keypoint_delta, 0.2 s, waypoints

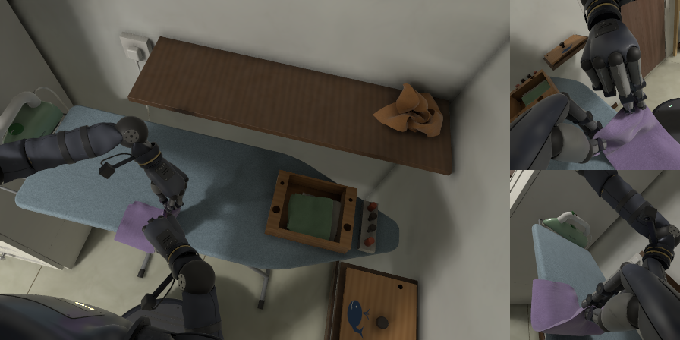R -191 846 261, -24 90 37, -61 -44 66, 0, tips 14 39 125, 25 48 125, 6 51 127, -11 43 56, -22 42 51. L -169 851 337, -6 98 -20, -85 5 52, 0, tips 16 -38 125, 23 -52 126, 8 -49 126, -10 -43 56, -22 -42 51. Base. Camera 1833, 6 88 47, 100 -7 0

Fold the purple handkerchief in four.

R472497512525510478522515478t504527489i494488495m499484491r500500500l501499501 L472502512524500486524496487t502473488i497515494m497513493r500500500l501501500 B500500500
